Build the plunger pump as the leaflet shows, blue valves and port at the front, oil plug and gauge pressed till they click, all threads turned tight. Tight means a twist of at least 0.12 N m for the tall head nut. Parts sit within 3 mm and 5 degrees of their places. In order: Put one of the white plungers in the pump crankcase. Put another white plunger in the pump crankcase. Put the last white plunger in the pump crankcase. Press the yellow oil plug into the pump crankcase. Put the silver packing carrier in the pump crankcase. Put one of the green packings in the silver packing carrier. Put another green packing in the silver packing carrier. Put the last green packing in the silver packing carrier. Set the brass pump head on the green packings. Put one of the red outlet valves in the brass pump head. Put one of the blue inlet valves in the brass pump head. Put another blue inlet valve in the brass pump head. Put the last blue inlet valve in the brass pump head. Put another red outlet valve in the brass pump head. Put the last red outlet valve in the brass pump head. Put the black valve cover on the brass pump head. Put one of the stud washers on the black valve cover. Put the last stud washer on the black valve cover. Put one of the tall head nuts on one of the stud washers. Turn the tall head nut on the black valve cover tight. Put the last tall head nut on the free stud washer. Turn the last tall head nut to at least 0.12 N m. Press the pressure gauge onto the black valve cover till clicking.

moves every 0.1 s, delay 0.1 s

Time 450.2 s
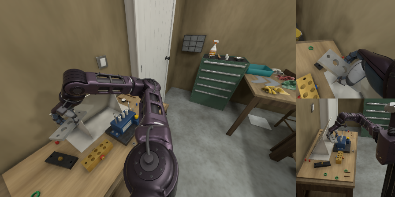C536 R422579317500600500400500508045t512512604i520569606m506570605r491536547l482535543e501558346 E420535

B483464432
B485468439
B487472448
B490477458
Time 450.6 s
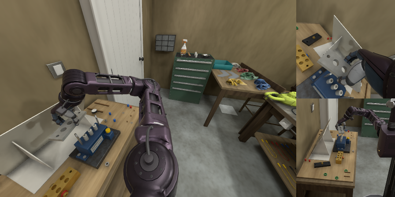C536 R422579317500600500400500508045t512512604i520569606m506570605r491536547l482535543e500558346 E420535

Rt503524495 B493483468
B495489479
R499499498
hold
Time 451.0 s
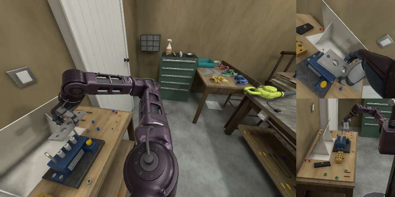C536 R422579317500600500400500508045t513512604i520569606m506569605r491536547l482535543e500558346 E420535

hold
hold
hold
hold
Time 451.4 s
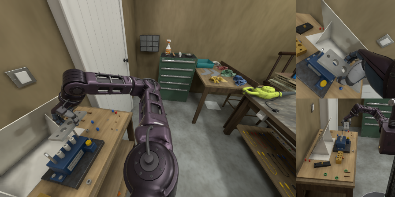C536 R422579317500600500400500508045t513512604i520569606m506569605r491536547l482535543e501558347 E420535

hold
hold
E507502
E528507
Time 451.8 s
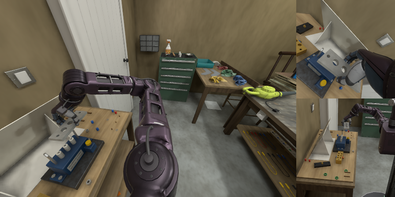C536 R422579317500600500400500508045t513512604i520569606m506569605r491536547l482535543e501558347 E420535

E560515
E594523
E619529
E628532
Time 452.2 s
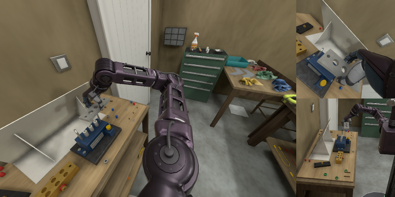C540 R448578336500600500406500534045t513512604i520569606m506569605r491536547l482535543e532556343 E435539

E621530
E599525
E564516
hold
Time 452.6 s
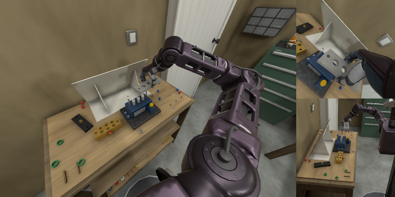C547 R505575349500600500434500575045t513512604i520569606m506569605r491536547l482535543e583554316 E464546

hold
hold
hold
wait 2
R490500502500501500500
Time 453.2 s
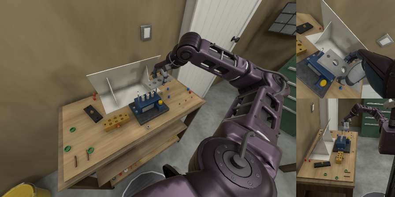C548 R514575349500600500439500580045t513512604i520569606m506569605r491536547l482535543e588554310 E468547

R481502506500503500500
R470505509500505500500
R465507511500506500500
R472511508501505500500
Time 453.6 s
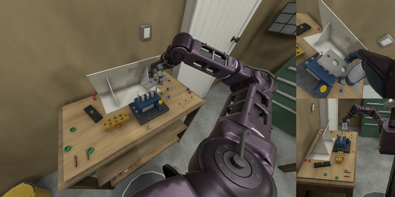C548 R508576351500600500443500582045t513512604i520569606m506569605r491536547l482535543e583555315 E468547

R484514504501504500500
R494513500
R498509499
R499506499t501525494
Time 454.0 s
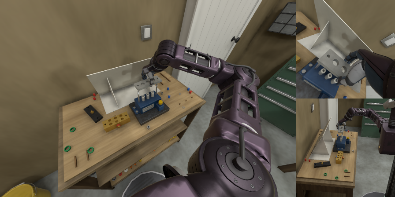C548 R500582354500600500447500585045t513512604i520569606m506569605r491536547l482535543e577555320 E468547

R499505499
R500504498
R500502498
hold
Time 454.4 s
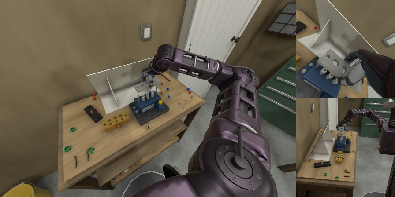C548 R500584353500600500447500585045t512512604i520569606m506569605r491536547l482535543e577556320 E468547

hold
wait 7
R499501496
R499503494499501501500
R499503495
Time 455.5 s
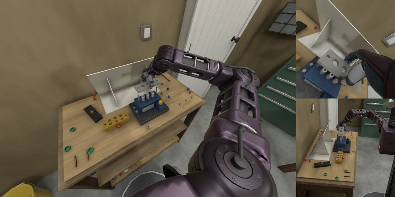C548 R500585353500600500447500585045t512512604i520569606m506569605r491536547l482535543e577556319 E468547

R499501497
R499501498e502497499
R499503499e502496499
R499504499
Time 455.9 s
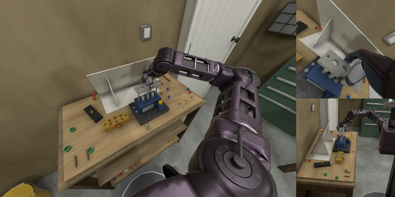C548 R500586352499600499448500585045t512512604i520569606m506569605r491536547l482535543e578556319 E468547

R499504499
hold
hold
hold
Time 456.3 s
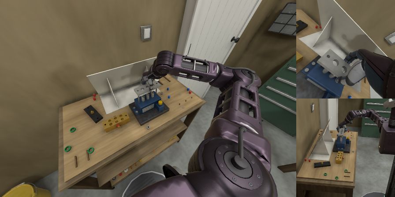C548 R499588352499600499448500585045t512512604i520569606m506569605r491536547l482535543e578556319 E468547

R500506499
R500514499
R499519498
R499519498
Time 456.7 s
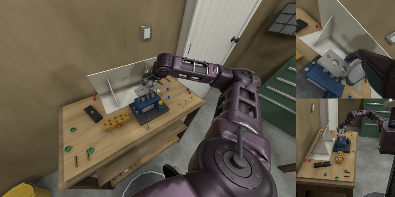C548 R500591352499600499448500585045t512512604i520569606m506569605r491536547l482535543e578557319 E468547

R499516498
R500512499
R500509499
R500508499t503525494m499488497
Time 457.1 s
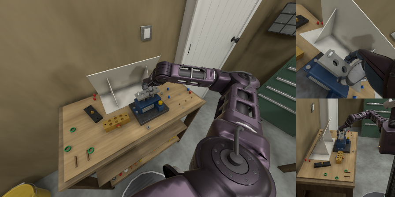C548 R500599352499600499448500585045t512512604i520569606m506569605r491536547l482535543e579560318 E468547

R499509499
R499510499
R499511499
R500513499
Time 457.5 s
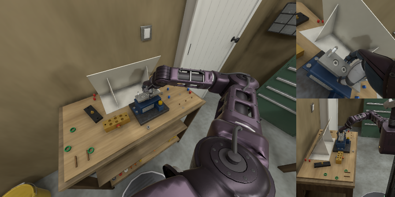C548 R499602352499600499448500585045t513512604i520569606m505569605r491536547l482535543e579561318 E468547

R500512499
R499510499
R499505499
hold
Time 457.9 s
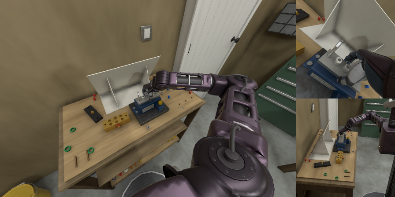C548 R500608352499600499448500585044t513512604i520569606m505569605r491536547l482535543e579562318 E468547

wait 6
Rt501523496i500489499m500489498
Rt500510499i500495500m500495500
Rt500499500i500501500m500501500
Rt500498500i500503500m500502500
Rt500496500i500505500m500504500
